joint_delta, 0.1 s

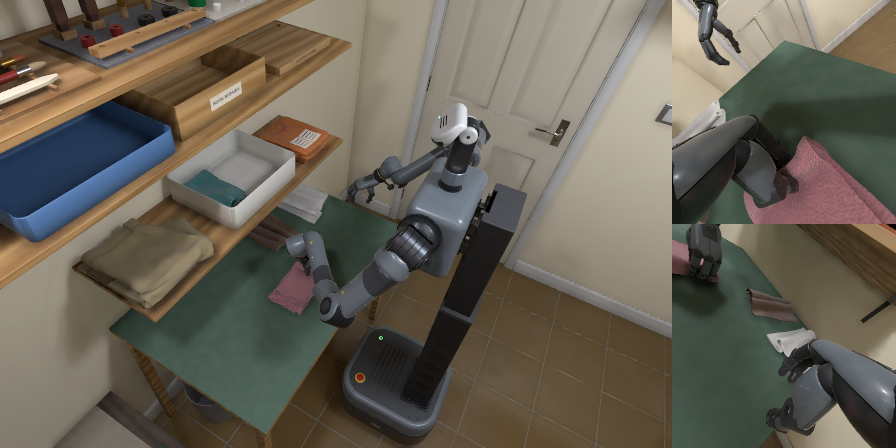R joints -7 86 -40 117 30 -14 36, 438 -344 100, 5 2 -100, 89 45 5, 48, tips 17 14 124, 27 79 125, 6 79 124, -15 79 121. L joints 23 32 -50 95 59 -64 -48, 458 61 21, 0 14 -99, 4 99 14, 8, tips 17 -24 123, 24 -48 124, 6 -49 125, -13 -48 122. Torso joints 748. Base. Camera -58 998 1365, 29 -64 -71, -88 -47 7

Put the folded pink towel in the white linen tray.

R501500500500500499500500t500500500i500500500m500500500r500500500 L495519515530517488502492t504462486i498519490m500511494r500500500 B500500500
